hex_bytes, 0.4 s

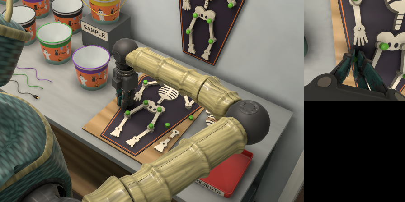R -50 1029 1034, -1 100 0, 65 0 -76, 11. Camera 1057, 3 70 71, 100 -5 0

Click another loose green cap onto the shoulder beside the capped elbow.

8F580070E800800800FF0
